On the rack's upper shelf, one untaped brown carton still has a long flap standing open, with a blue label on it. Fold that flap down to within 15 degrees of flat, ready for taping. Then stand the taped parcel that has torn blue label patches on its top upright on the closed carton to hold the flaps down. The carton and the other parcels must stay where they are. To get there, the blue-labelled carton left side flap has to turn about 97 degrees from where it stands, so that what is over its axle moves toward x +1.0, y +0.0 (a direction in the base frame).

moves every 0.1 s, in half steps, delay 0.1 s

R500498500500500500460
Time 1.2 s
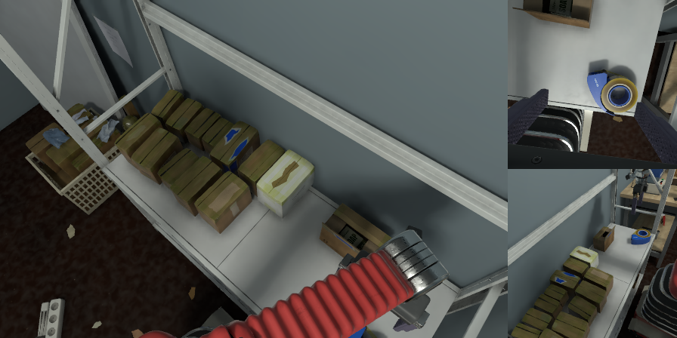C559 R539697283499600500574501433128

R498502506502500498460
R497508518506500494460
R495522538512500488500
R492540562519500483500
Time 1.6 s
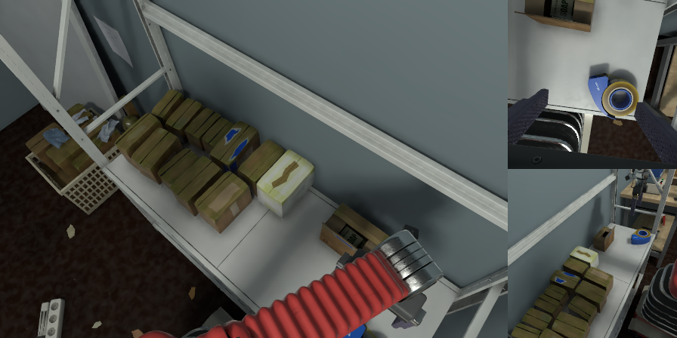C559 R538699287503600504574501433120

R490556580525500477460
R489564590529500475460
R489568590529500475460
R487572590529498475460
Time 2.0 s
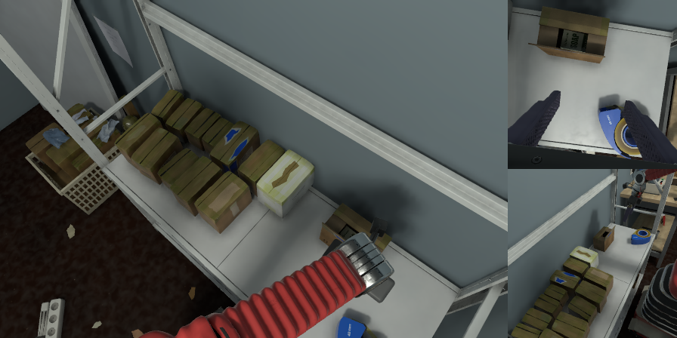C559 R536713304519596521574500433084

R488568582525498477460
R490560568521500481460
R493544550516500486460
R495528532512500490460
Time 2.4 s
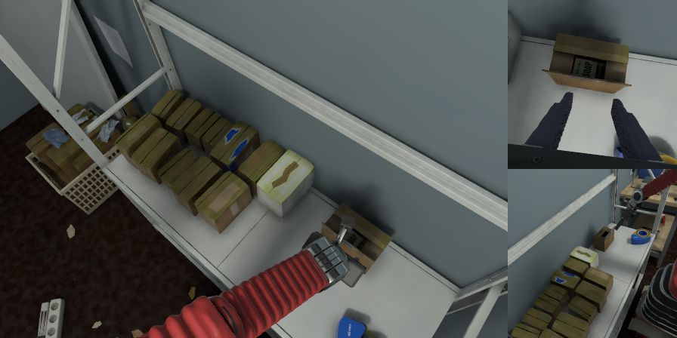C559 R534725318532588535574500433048

R497514518506500494460
R498506508502500498461
R500498502
hold
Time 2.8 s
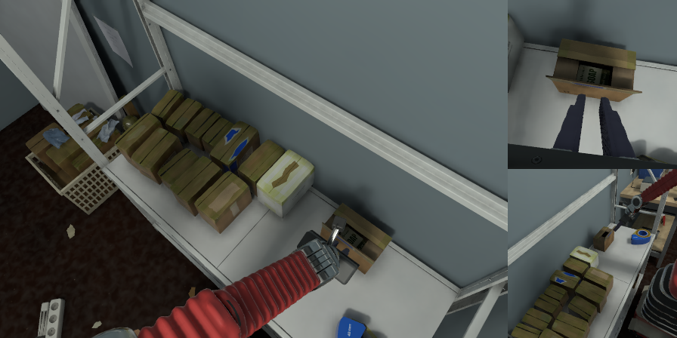C559 R533728321534587537574500433012

hold
hold
hold
R500496500
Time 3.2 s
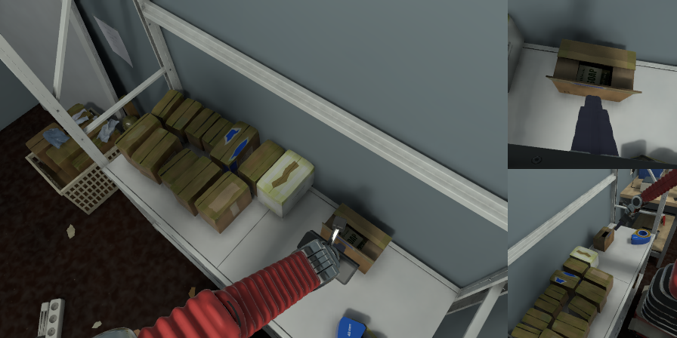C559 R534728321534587537574500433000

R500494498
hold
hold
hold
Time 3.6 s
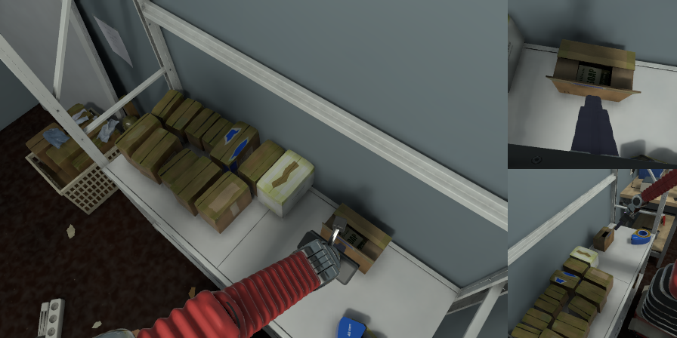C559 R534727321534587537574500433000

R502510504
R506524508
R512542512
R516550516
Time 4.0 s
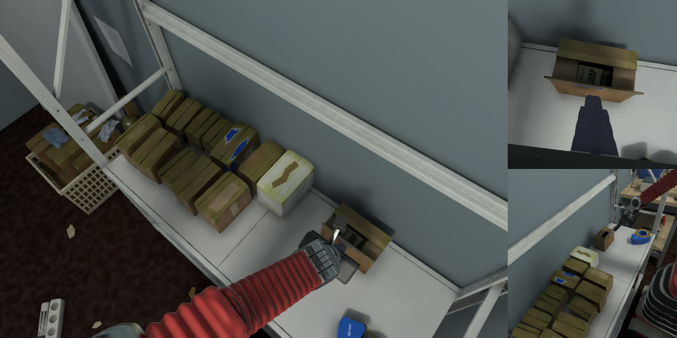C559 R535732322534587537574500433000

R521540523
R525520527
R529502529
R529498531
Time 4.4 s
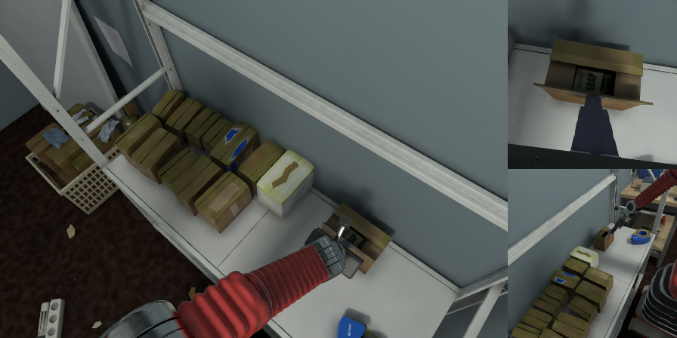C559 R540738327533587537574500433000

R529502531
R527510531
R523518527
R521522523
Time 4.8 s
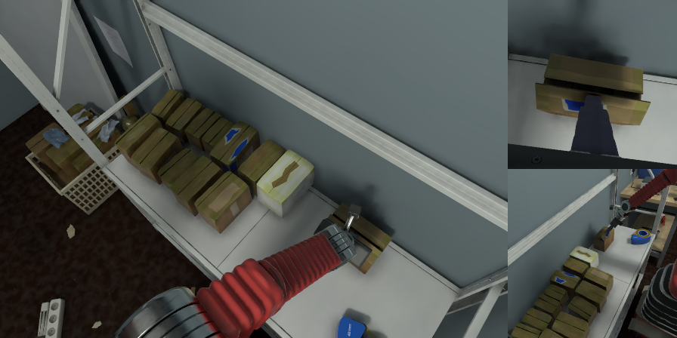C559 R546740334533587537574500433000

R516522514
R508516508
R502506504
hold
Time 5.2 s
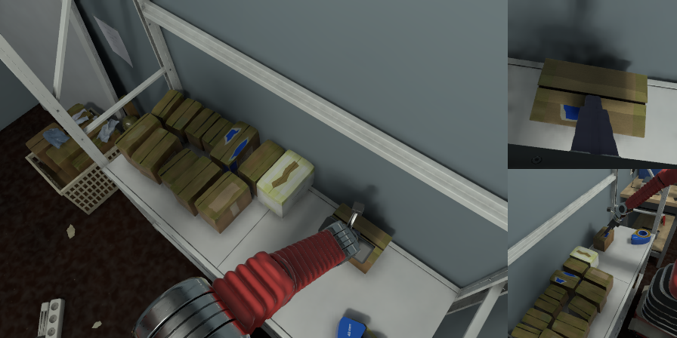C559 R548744336534587537574500433000

hold
hold
hold
R496486496
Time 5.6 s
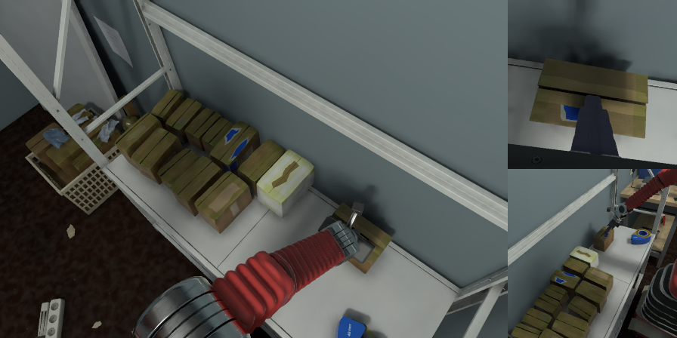C559 R548744336534587537574499433000

R492472492500500500540
R482448487502500500540
R470434489500500500540
R460438501500498500540
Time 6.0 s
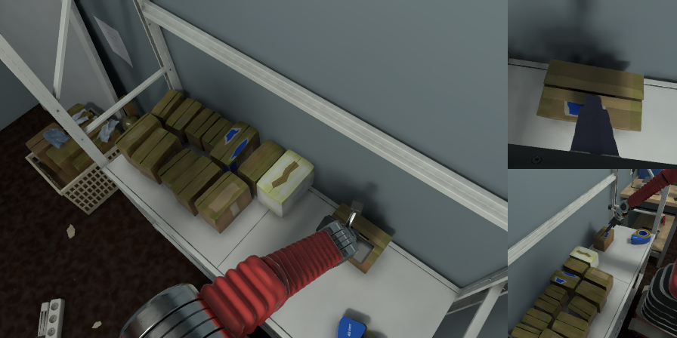C559 R544735334534586537574500433007

R451458521502498498540
R439476540502498498540
R424486558502498498540
R416490566504498498540
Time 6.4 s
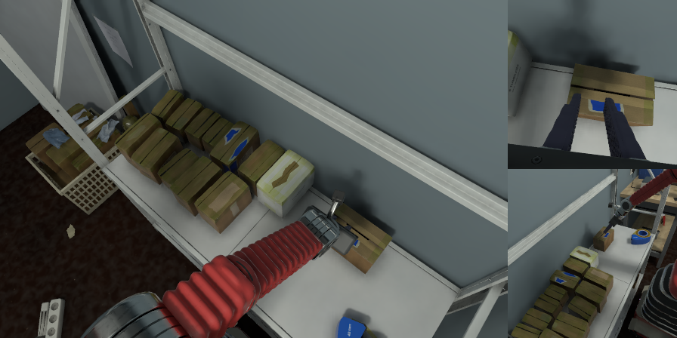C559 R532729341535585539575499434043

R412492569504498498540
R412492573504498498540
R412494573504496498540
R412496573504496498535
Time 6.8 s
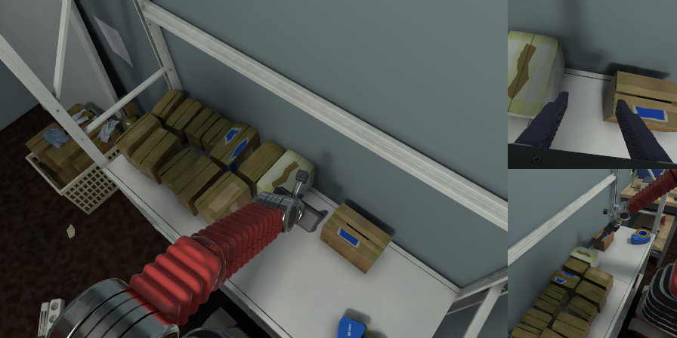C559 R514728356535584541576500436079

R412496573504498498500
R412498573506498498500
R414500574506498498500
R414504574504496498500
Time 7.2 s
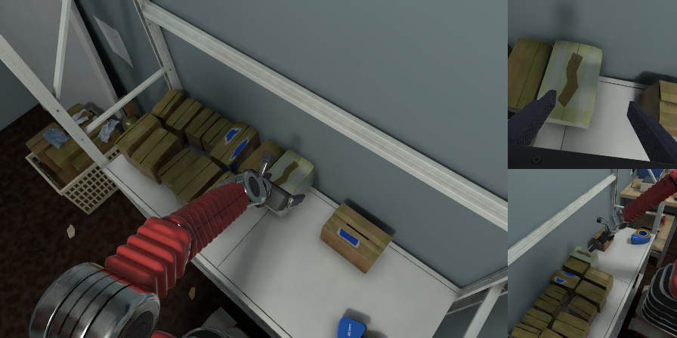C559 R496728371536582544577500437105

R416502576504496496500
R416504576504496496500
R416504578506498498500
R416506576506498498500
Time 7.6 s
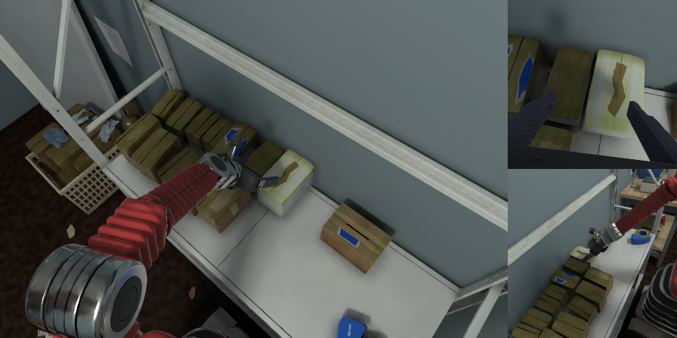C559 R478730387538580547579499438105

R418506576504496498500
R418508578504496498500
R422510576504496498500
R430508566504496498500
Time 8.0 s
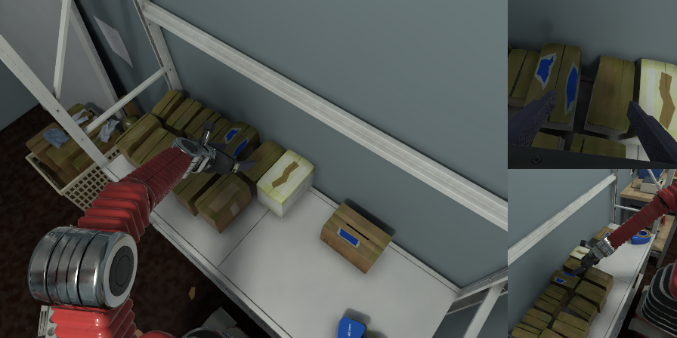C559 R461732402538578550580500440105

R442506554504498498500
R459504539
R475502523502498500500
R490498510
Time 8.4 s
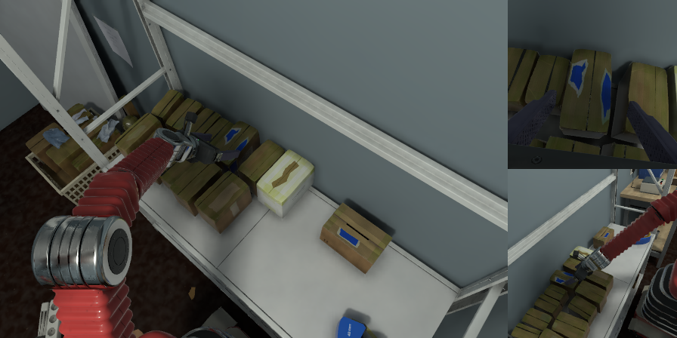C559 R453733411538577551580500440105

R496498504
hold
hold
R506506504
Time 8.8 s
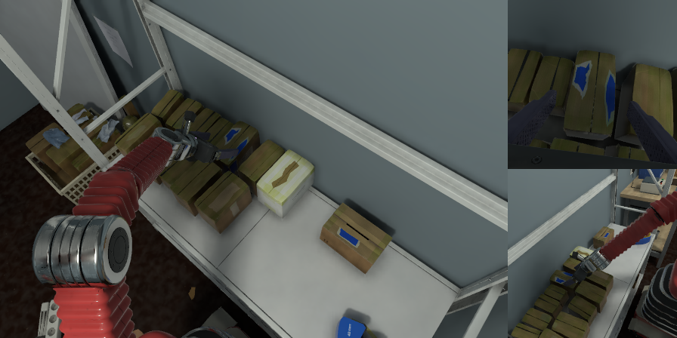C559 R452733412538577552581500441105

R512516512
R519532523
R523538527
R523540527
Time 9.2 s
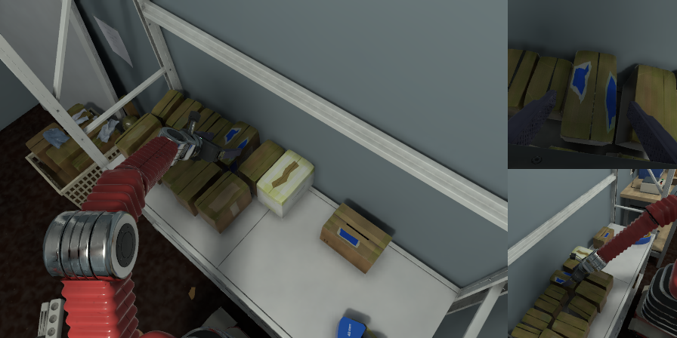C559 R456740416538577551581500441105

R519534525
R517532523
R515528522
R513524518
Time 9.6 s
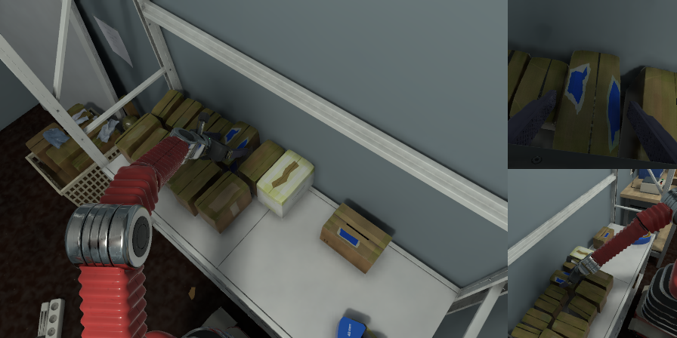C559 R459747421538577551581500441105

R510516512
R506508506
hold
hold
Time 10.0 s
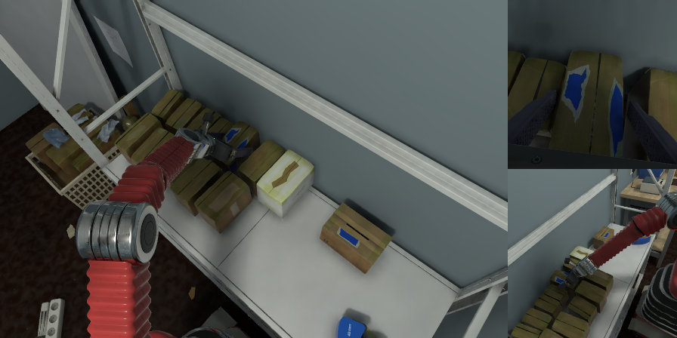C559 R461750422538577552581500441105

R498496500500498498497
R498496500500498498497
R498498500500500500500
R500498500500500500497
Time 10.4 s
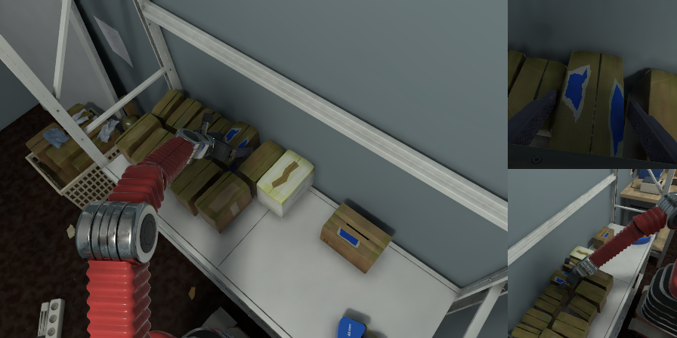C559 R460749422538577552581500441104

R500498500500500500497
R500498498500500500497
R500498500500500500497
R500496500500500500497
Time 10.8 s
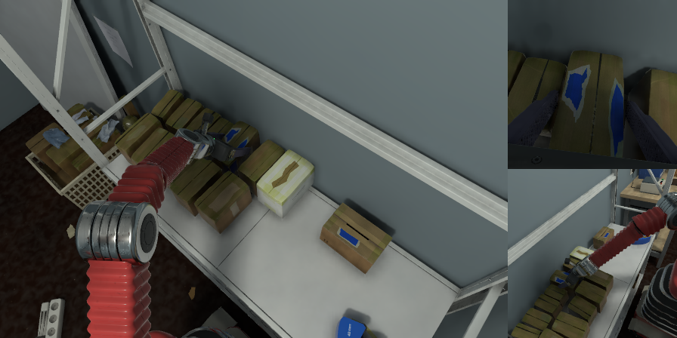C559 R461750422538577552581500441098

R500496500500500500497
R500496498500500500497
R500498498500500500497
R500498500500500500497
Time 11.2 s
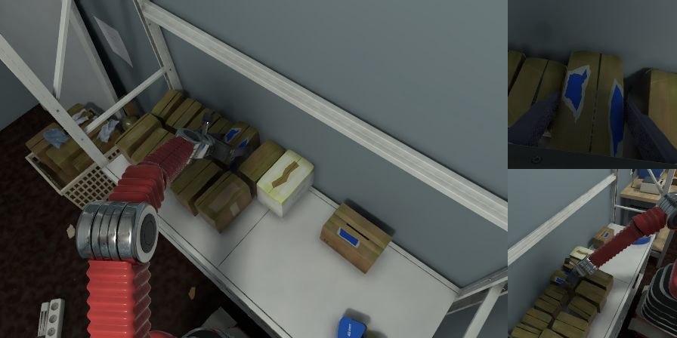C559 R461749422538577552581500441092

R500498500500500500497
R500498500500500500497
R500498500500500500497
R500498500500500500497
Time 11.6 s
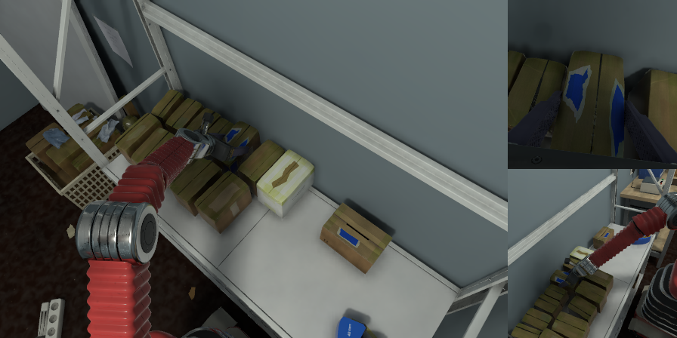C559 R461749422538577552581500441088

hold
R500498500500500500497
R500498500500500500497
R500498500500500500497
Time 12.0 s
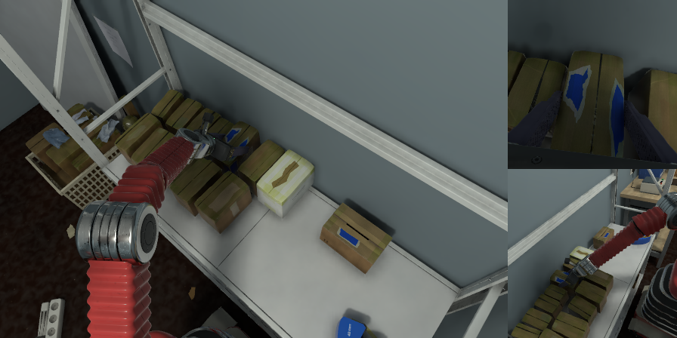C559 R461749422538577552581500441087

R500498500500500500497
R500498500500500500497
R500498500500500500497
R500496500500500500497
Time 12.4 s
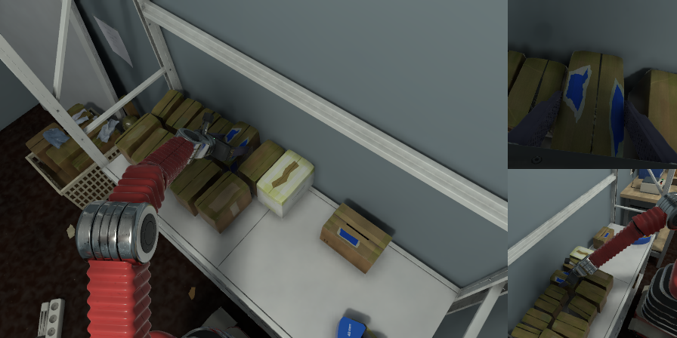C559 R461749422538577552581500441087

R498488500500500500497
R498476500500500500497
R498454500502500500497
R500436498502500500497
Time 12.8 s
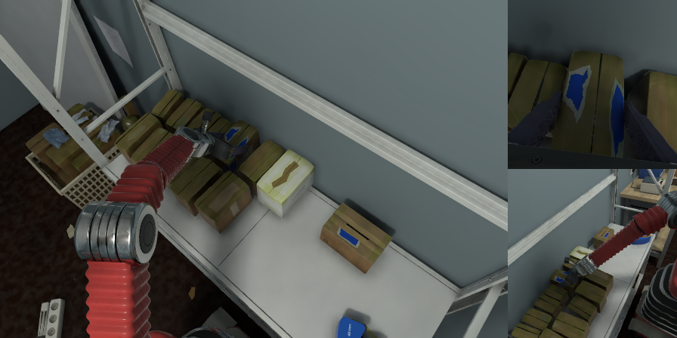C559 R460746423538577552581500441087

R500416498500500500497
R500408498500500500497
R500404500
R500408500
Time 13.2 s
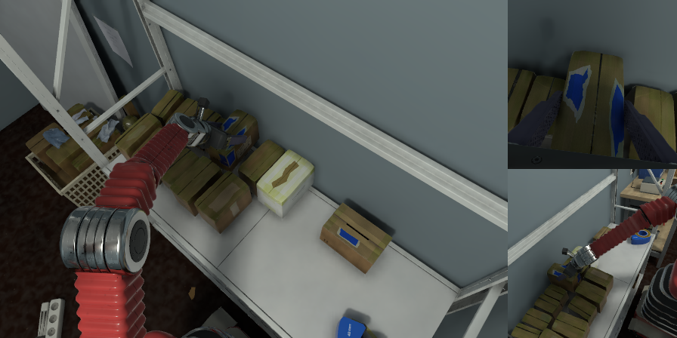C559 R460729422537577552581500442087

R500418500
R498432500500500500497
R498454500500502500497
R500468500500502498497
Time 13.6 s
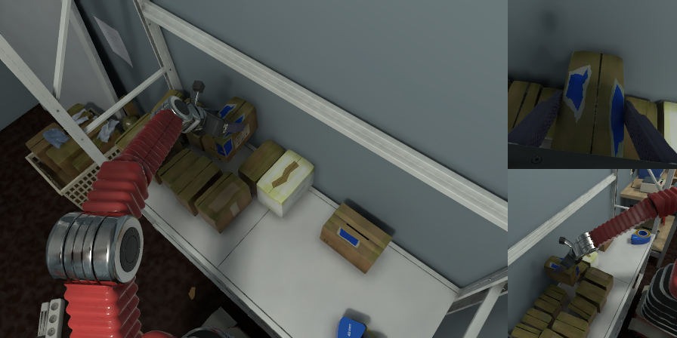C559 R460715422537577552581500441087

R500482500500500498497
R500492500502500500497
R500496500502500500497
R500496498500500500497
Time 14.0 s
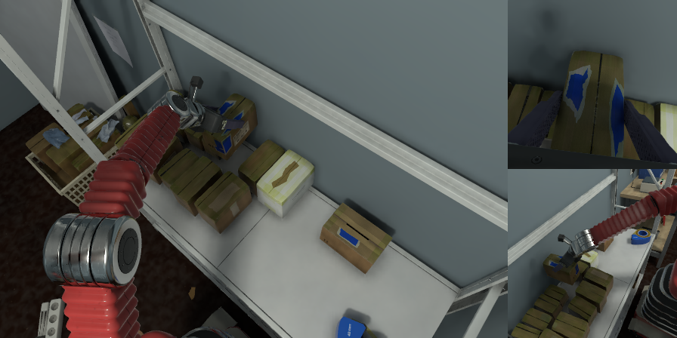C559 R460714423538577552581500441087

hold
hold
R506496488502498498500
R515496474502494498500
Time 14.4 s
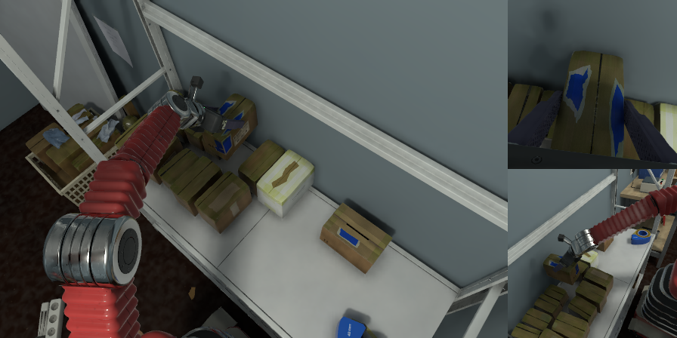C559 R461714422538577552581500441087

R529494453500488500500
R542494433498482500497
R554492420498478500497
R556494418500476500500
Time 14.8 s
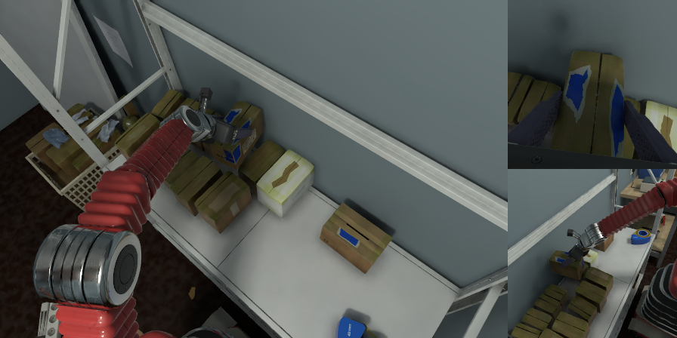C559 R469713409531576556588500452087

R550494431500478500500
R538496449498482500500
R531496461498486500500
R531496463498486500500
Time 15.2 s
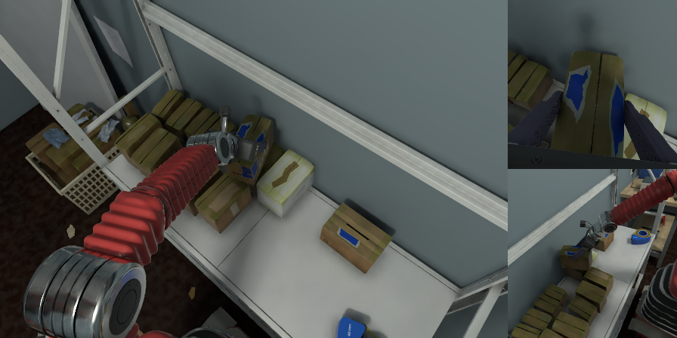C559 R478713398523577560593500464087

R529496463500484498500
R527494467500484498500
R527496469500484500500
R529496471500484500500
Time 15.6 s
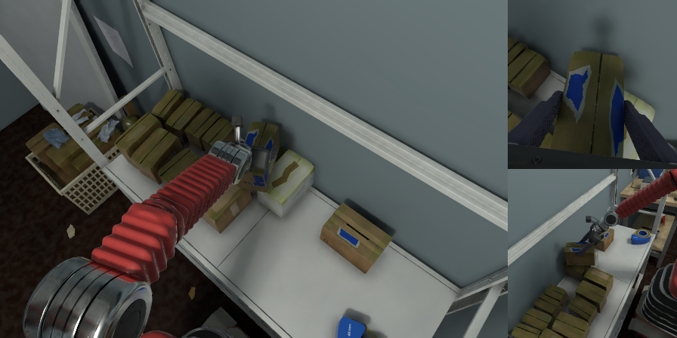C559 R484713391516577562597500475087

R527496471500484498500
R531496467500482498500
R539496461500478500500
R547496455500476500500
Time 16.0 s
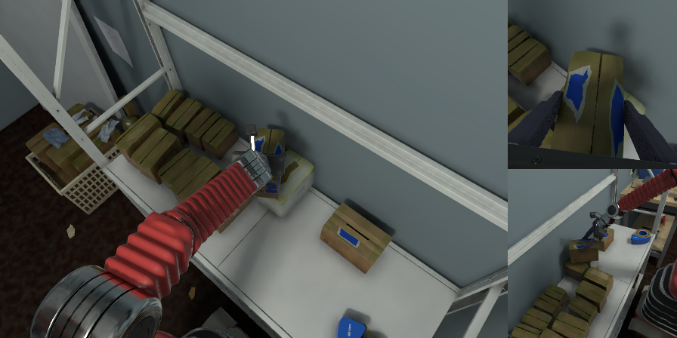C559 R491713384508577564599500488087

R556496448500472498500
R566496438500468498500
R576498430500464500500
R582498428500464500500
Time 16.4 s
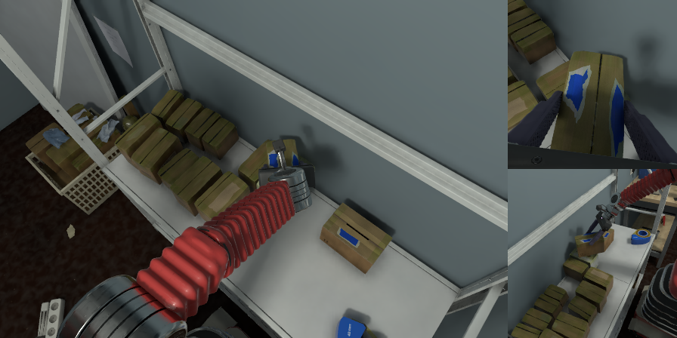C559 R504713372493577564599500511087

R584498428500464498500
R584498430500466498500
R584500432498466498500
R586500434498468500500
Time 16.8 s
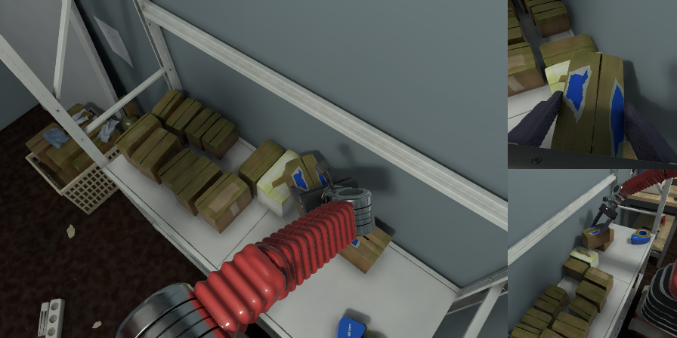C559 R521713358477577560593500536087

R588500435500470500500
R590500437502470500500
R584500440500474498500
R576502446500482498500
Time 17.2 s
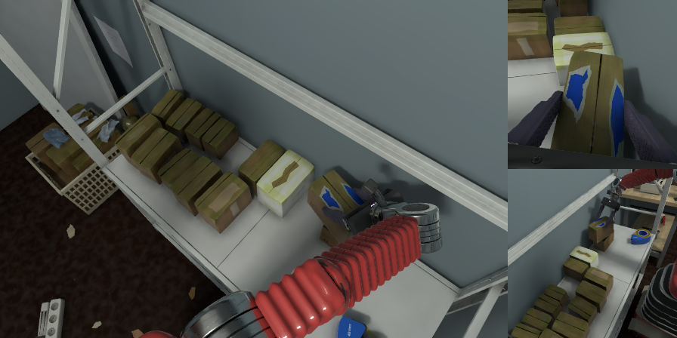C559 R540713345464577553583500555087

R557504458500490498500
R539510469500496500500
R523516481500498500500
R510524490
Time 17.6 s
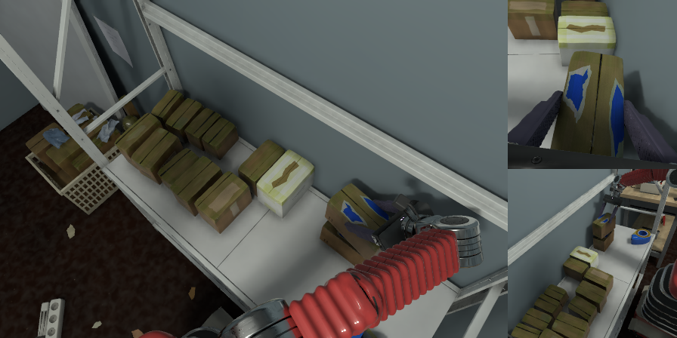C559 R549716338462577551580500559087

R502526496500500500497
R500522498500500500497
R500514500500500500497
R500504500500500500497
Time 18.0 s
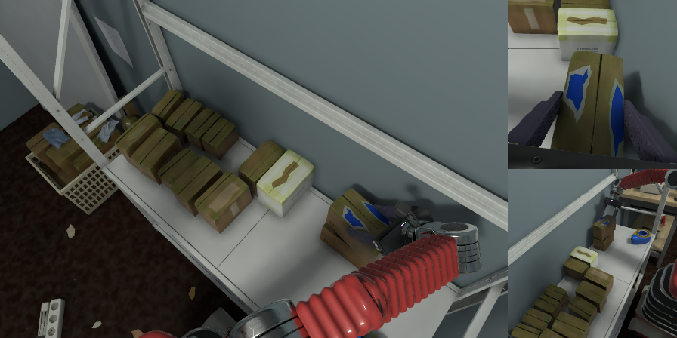C559 R549721338462577551580500560087

hold
hold
R500500500500500500497
R500500500500500500497
hold
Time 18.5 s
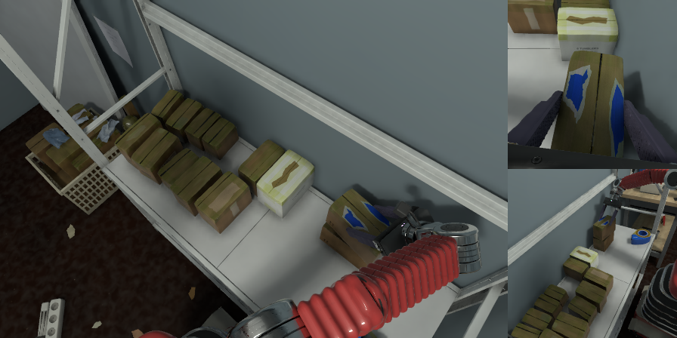C559 R549721338461577551580500560087

hold
R498502500500500500518
hold
hold
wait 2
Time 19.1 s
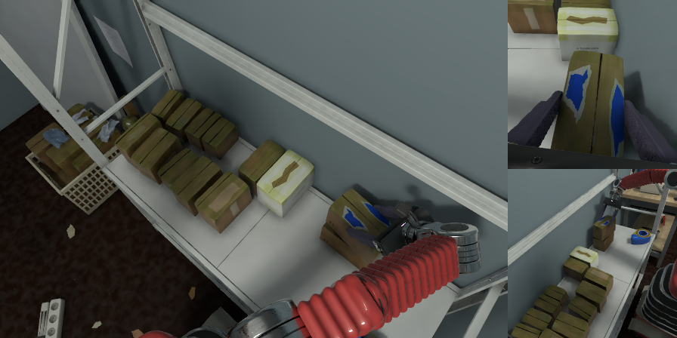C559 R549721338461577551580501560097

hold
R502492496
R506484492
R510470484
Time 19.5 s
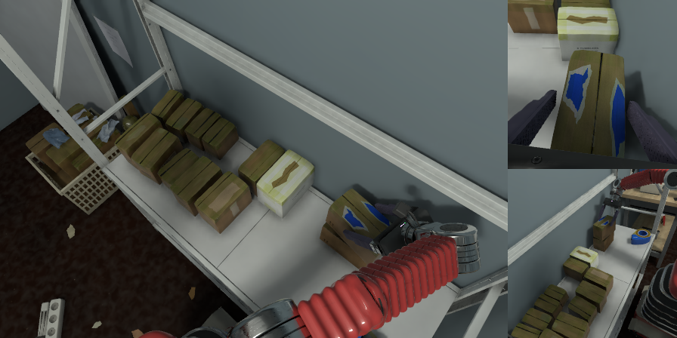C559 R549721338461577551580500560105

R513460474
R509452466
R503450460
R491448452
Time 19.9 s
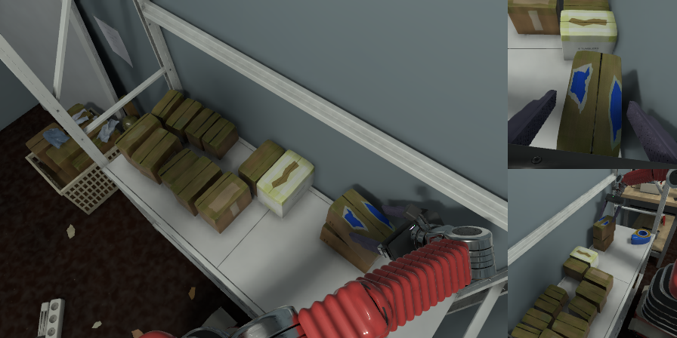C559 R552713332462577551580500560105

R478450439
R470454439500500500500
R472460443
R475470457
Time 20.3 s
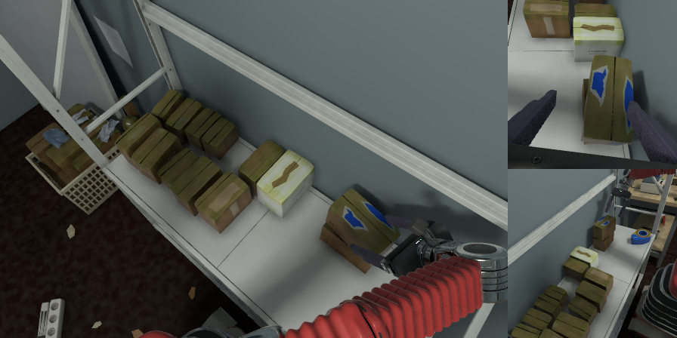C559 R548704321462577552581500559105

R483478471
R490488486
hold
R500498498
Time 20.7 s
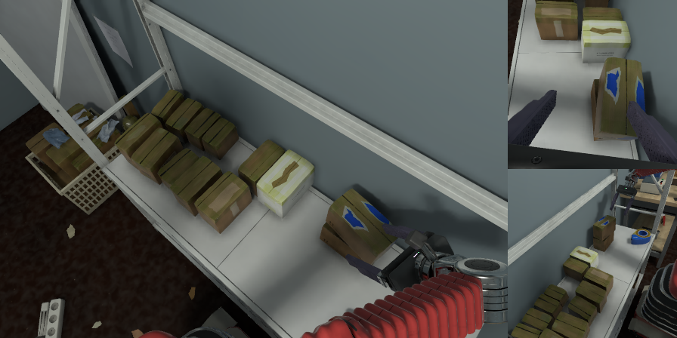C559 R545700315462577552580500559105

hold
hold
hold
hold
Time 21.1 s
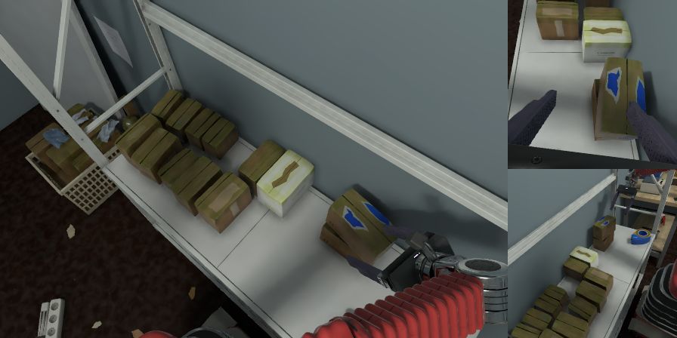C559 R545700315462577551580500560105

hold
hold
hold
hold
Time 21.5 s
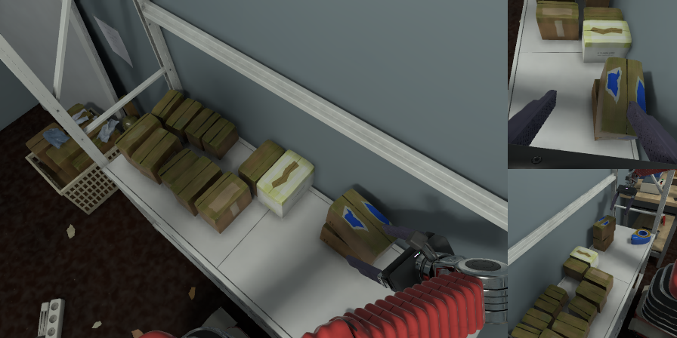C559 R545700315462577551580500560105

hold
hold
hold
hold
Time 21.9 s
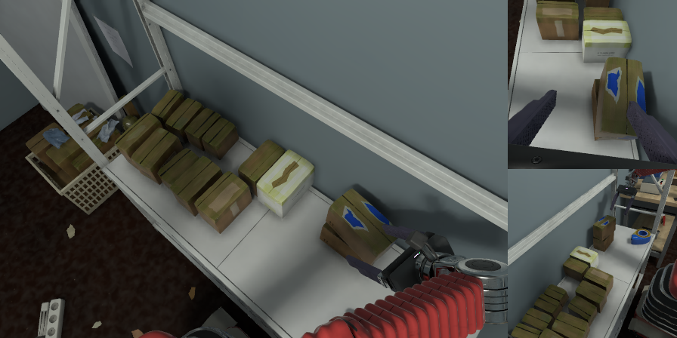C559 R545700315462577551580500560105

done
